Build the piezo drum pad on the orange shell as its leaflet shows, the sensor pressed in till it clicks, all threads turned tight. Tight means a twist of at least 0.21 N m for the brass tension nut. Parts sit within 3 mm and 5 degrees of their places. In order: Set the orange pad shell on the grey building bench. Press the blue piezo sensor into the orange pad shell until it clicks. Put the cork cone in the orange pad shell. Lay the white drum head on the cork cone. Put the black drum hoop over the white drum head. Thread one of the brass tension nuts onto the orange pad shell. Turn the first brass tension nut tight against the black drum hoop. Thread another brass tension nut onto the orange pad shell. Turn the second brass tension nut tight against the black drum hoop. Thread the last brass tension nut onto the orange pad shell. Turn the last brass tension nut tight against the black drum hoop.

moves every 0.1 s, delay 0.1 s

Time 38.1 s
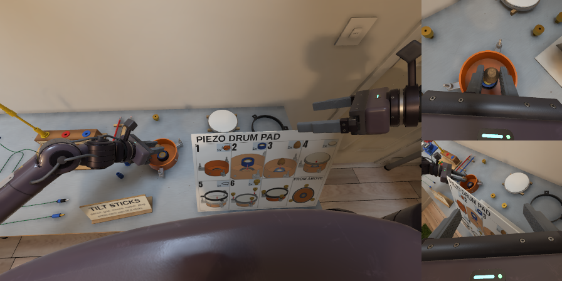C558 R557574315432562539564524573110e622541211 L452637330543574552577500437027e378584233

L499518500
L499516500
L500513499
L500508499
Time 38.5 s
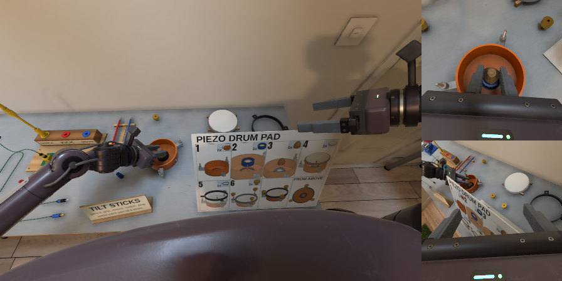C558 R557574315432562539564524573110e622541211 L452646331544573553577500436027e380587231

hold
hold
hold
L500500499
L500502500501500500500
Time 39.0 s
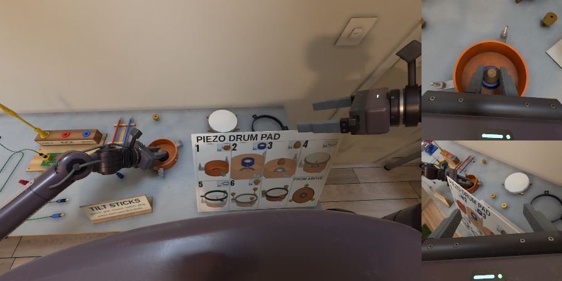C558 R557574315432562539564524573110e622541211 L452647331543573553577500436027e380588231

L500504500
L500505499
L500504499
hold
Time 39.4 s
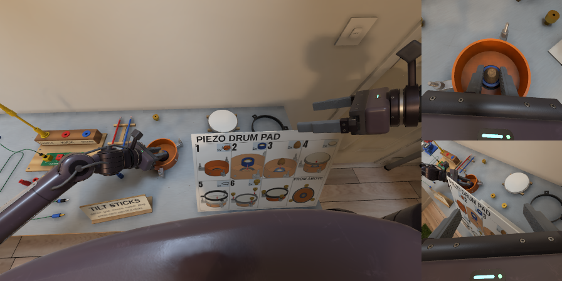C558 R557574315432562539564524573110e622541211 L452649331543572554577501436027e380588231

hold
L500501499500500500512
hold
hold
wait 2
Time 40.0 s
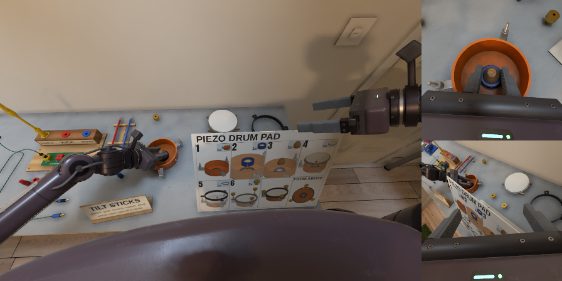C558 R557574315432562539564524573110e622541211 L452650331544572554577500437039e380588231

hold
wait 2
R497506510501496500460 L499488497
R495514523502491500460 L498475496
R493520535502488501460 L497464497
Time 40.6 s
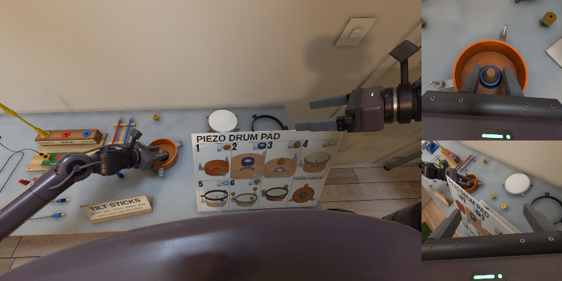C558 R556576319430562537561523576110e624540215 L451646331544572554577500436039e380588232

R491523542503486501460 L498459498499501500505
R491525543504484500460 L506464505499505502500
R491525542504484500465 L515474514498510503500
R491525543504485500500 L522490522497513504500
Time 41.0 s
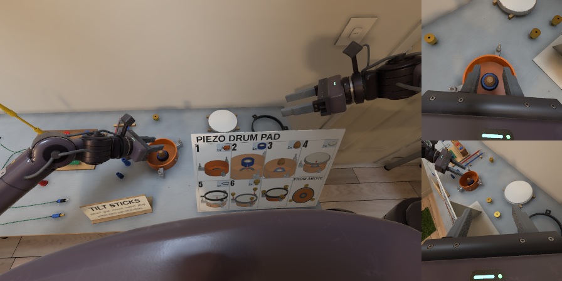C558 R552587337423560522541520589065e631542243 L453630332545574550574501433043e377582234

R490525543504485500500 L526501527497515505500
R490527542503485499500 L528506528498515505500
R490529540504485498500e472521567 L527506527498515505500
R488532537504485495500 L527506526497515505500
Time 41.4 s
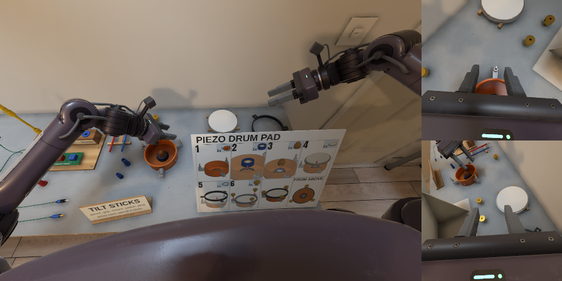C558 R548600356419559506519516597044e625555273 L464631343549579536557503418044e387590255

R488534533505487491500 L527505525497515505500e529487551
R488537526505489487500e462492547 L526505526497516505500e528476550
R490537520505491484500e466486537 L524505527498515505500e533474548
R493535514505493483500 L525505526498515505500e541475544
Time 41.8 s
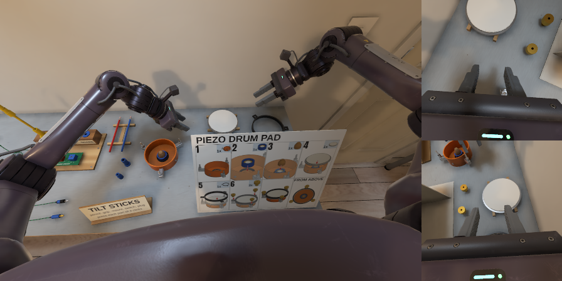C558 R543618370431572494499507600044e606554300 L478634357549585518532502405044e404582282

R493535508505495482500 L526507525497515505500e548470542
R493536505505497483500 L526511523497513505500e552465537
R492538504505497484500 L522515521498511504500e557468530
R491537503503498488500 L516520515500508503500e551479519
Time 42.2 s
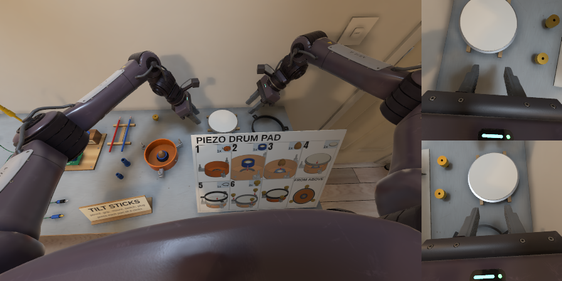C558 R540635374452588496493501600044e597555307 L489640368546589504511499401044e426569299

R491534501502499493500 L510523508500504502500e541491509
R492529499 L506522503e531501503
R493523497 L504518499e523505501
R496511498 L502511497
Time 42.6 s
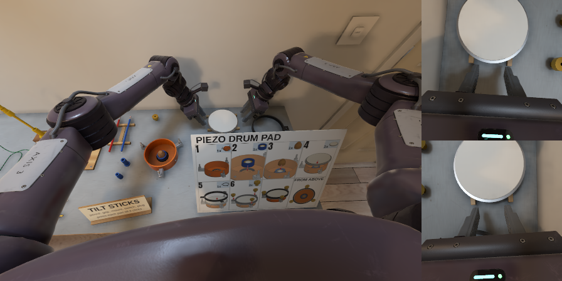C558 R537647374458591497492500600044e593559309 L493648371544590502508499400044e437566301

R498503498
hold
hold
hold
hold
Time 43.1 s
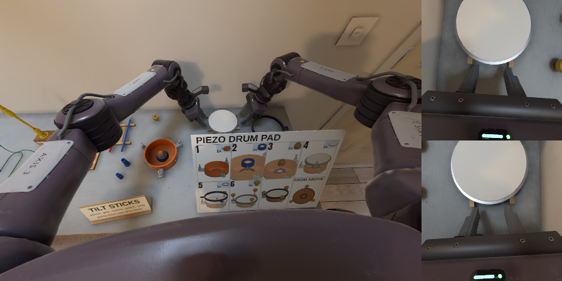C558 R536650374458591497492500600044e592561310 L493650371544590502508499400044e439568301

R500498498 L499499496
R499497497 L499499495
L499499495
hold
hold
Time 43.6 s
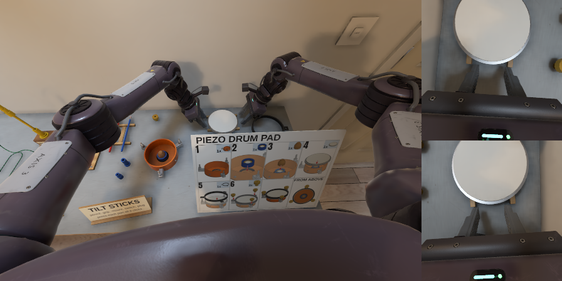C558 R536649374458591497493500600044e592561310 L493651371544590502508499400044e438568301

R500504500 L500503498501500499500
R500509500500500499500 L501507499
R498510499 L501507500501500499500
R497508499 L503505499
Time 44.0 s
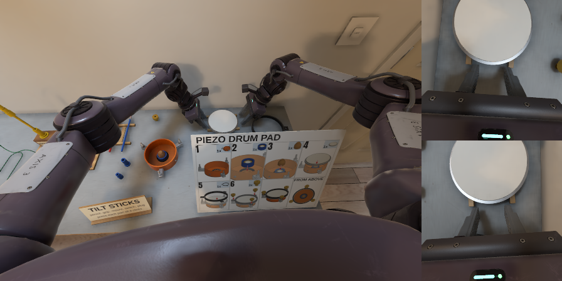C558 R536651375458591497493500600044e591561310 L494652371545589503508499400044e439569301

R495504499 L504503497
R494501499 L505500497
R493499498 L505499497
R492499498 L505498497
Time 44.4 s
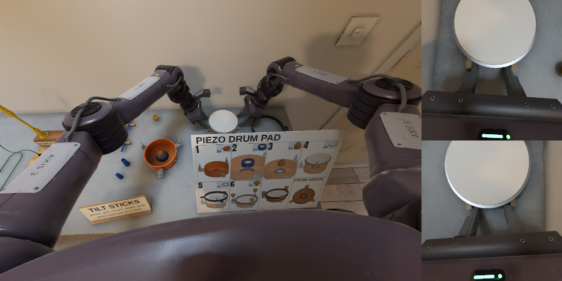C558 R535654375459591497493500600044e589563311 L495654372545589504508500400044e442570301

L506498496
R493498498500499501500 L506498496501501499500
hold
hold
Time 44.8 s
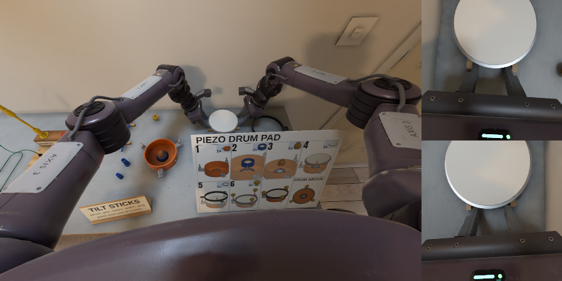C558 R535654375460592497493500600044e589563311 L495654372544590504508500400044e443569301

R492489497 L505488496
R492478497 L505478496
R492472497 L505472495
R492472496 L505471494
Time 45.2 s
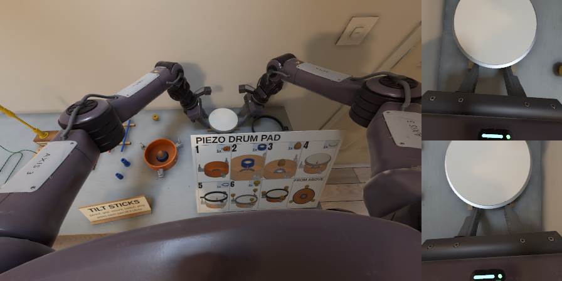C558 R534649375460592497493500600044e591559310 L495649372544590504508501400044e438567301

R489472495500498502500 L502472492500500498500
R484474493500497502500 L498474489500498498500
R475479488500495502500 L489479482500496498500
R466483483500493501500 L480483475500495498500
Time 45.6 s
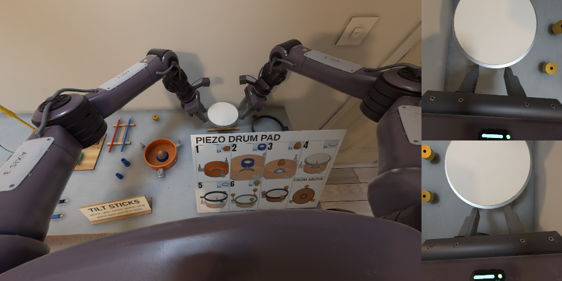C558 R533639373460592496491500600044e592556310 L493639370543590505510501401044e430565300

R459489480500491501500 L474488470500493498500
R456493479500490502500 L471492468500492498500
R455495477500490502500 L471495468500492498500
R456496477500491502500 L471496468501492498500
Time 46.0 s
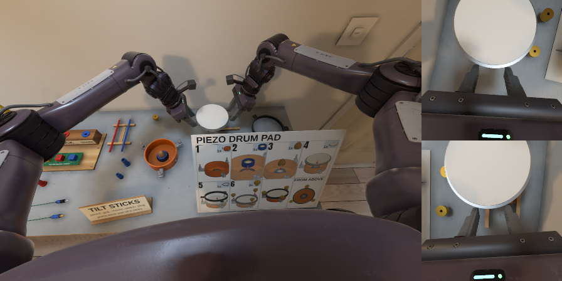C558 R517635365461592491478501598044e587555313 L479634356542590511523501403044e403569288

R455496477500491502500 L472495468501492498500
R455496477500490502500 L471495468500492498500
R455495477500490502500 L471495469500492498500
R455495476500490502500 L472495469500492498500
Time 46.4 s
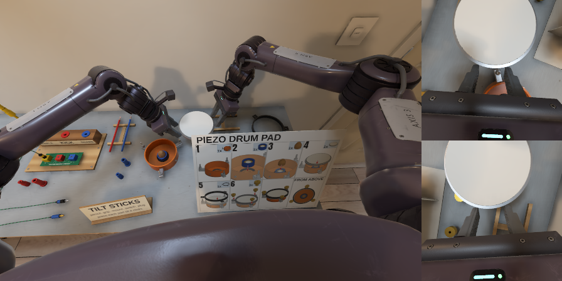C558 R503634358463592486466501594044e581555316 L466633344541590516535501406044e391570276

R456495476500491502500 L472495469501492498500
R456496476499491502500 L472495470501492498500
R455496475499490502500 L472496470500492499500
R456496475500490502500 L473496471500492499500
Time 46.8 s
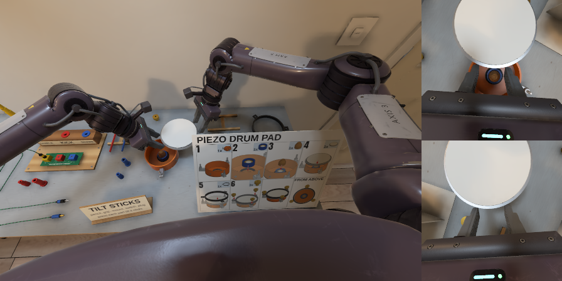C558 R484633348466592480452501588044e566555320 L449632329538590522549501413044e376566253

R459499477500491503500 L475499473501493499500
R463503479499492503500 L479503476501494499500
R474509484499495502500 L488507484501496498500
R485511490500497502500 L497510493
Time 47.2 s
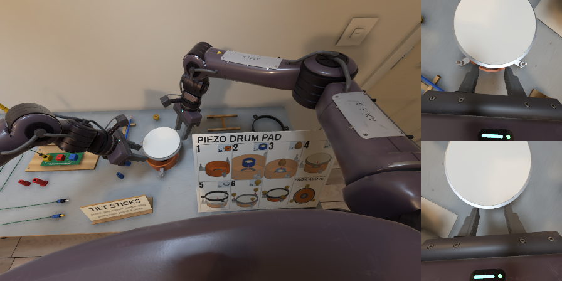C558 R470633341467592477443501582044e556555321 L438633319535590526558501418044e372561240

R493507494 L503507499501500499500
hold
R496499495
hold
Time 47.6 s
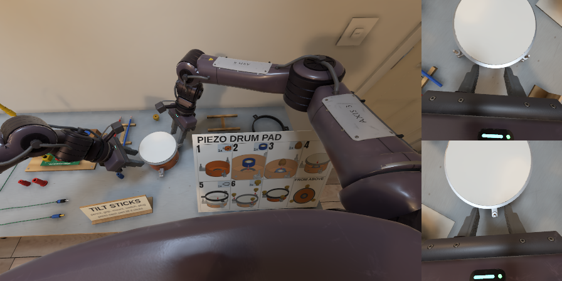C558 R467637340468592476441500581044e553556320 L436636316535590527559501420044e371560237

R495500495 L505500500
R495507495498500501500 L505507501500501498500
R496515495 L506515501
R496518495 L506517501
